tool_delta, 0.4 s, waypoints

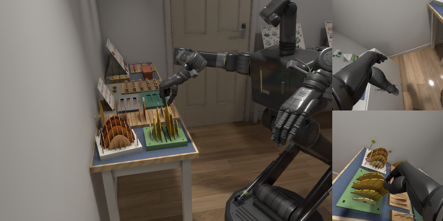R -24 456 1126, -18 98 -1, -98 -18 -3, 0, tips 15 39 124, 17 51 125, 6 45 63, -10 43 56, -22 42 51. L 341 399 710, 0 100 0, 87 0 49, 96, tips 15 12 123, 21 -106 124, 4 -106 125, -13 -107 122, -28 -104 102. Base. Camera 629, -2 40 92, 100 5 0

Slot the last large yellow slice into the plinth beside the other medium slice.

R500498509500500500500t501511496i502489496m500500500r500500500l501500500 L500500500500500500500 B500500500
